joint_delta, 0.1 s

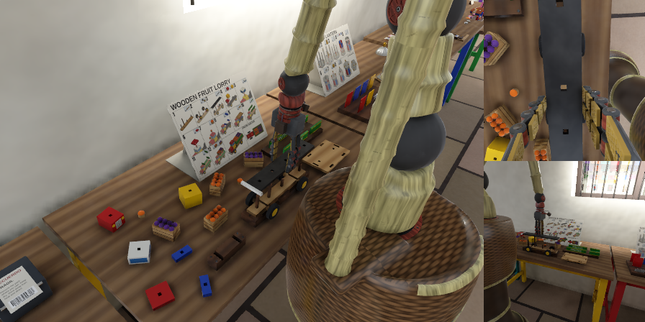R joints 9 15 35 116 0 13 -115, 423 -64 172, 0 0 -100, -96 -28 0, 55. Torso joints 384. Base. Camera -237 570 871, 64 -46 -62, -55 -83 4

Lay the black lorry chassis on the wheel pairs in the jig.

R501504502497500496499490 B500500500
